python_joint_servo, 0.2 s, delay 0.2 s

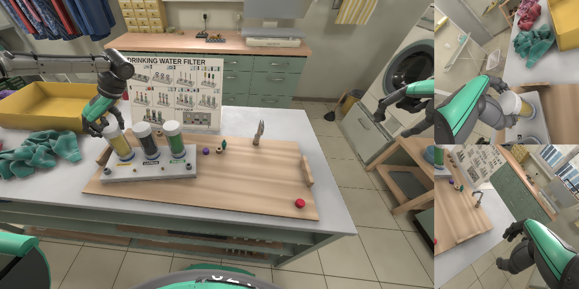R joints 84 89 -71 107 101 -63 -14, 458 -377 1131, 2 1 -100, 86 50 2, 44, tips 15 17 124, 24 76 125, 7 76 126, -10 40 66, -21 39 60. L joints 115 53 -127 88 87 -104 152, 458 411 1031, 1 0 -100, 54 -84 0, 50, tips 16 -14 124, 24 -79 125, 6 -79 125, -10 -41 58, -21 -41 53. Torso joints 339. Base. Head 7 45. Camera 98 10 1395, 67 9 -73, 12 -99 -1
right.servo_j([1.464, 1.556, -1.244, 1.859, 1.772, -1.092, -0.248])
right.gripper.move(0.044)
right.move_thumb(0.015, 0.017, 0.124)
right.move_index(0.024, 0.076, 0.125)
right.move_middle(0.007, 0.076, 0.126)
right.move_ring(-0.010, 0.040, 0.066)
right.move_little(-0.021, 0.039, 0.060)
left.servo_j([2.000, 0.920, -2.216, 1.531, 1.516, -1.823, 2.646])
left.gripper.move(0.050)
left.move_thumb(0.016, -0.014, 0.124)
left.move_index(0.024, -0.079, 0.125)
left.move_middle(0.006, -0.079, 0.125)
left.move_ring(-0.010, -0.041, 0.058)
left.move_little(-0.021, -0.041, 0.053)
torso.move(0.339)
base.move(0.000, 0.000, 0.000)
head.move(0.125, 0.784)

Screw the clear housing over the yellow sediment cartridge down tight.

right.servo_j([1.467, 1.555, -1.241, 1.858, 1.772, -1.097, -0.247])
right.gripper.move(0.045)
right.move_thumb(0.015, 0.016, 0.124)
right.move_middle(0.006, 0.076, 0.126)
right.move_little(-0.022, 0.039, 0.060)
left.servo_j([2.082, 0.992, -2.274, 1.702, 1.357, -1.735, 2.438])
left.gripper.move(0.051)
left.move_thumb(0.016, -0.013, 0.124)
left.move_index(0.024, -0.081, 0.125)
left.move_middle(0.006, -0.081, 0.125)
left.move_ring(-0.010, -0.041, 0.057)
left.move_little(-0.021, -0.041, 0.052)
torso.move(0.337)
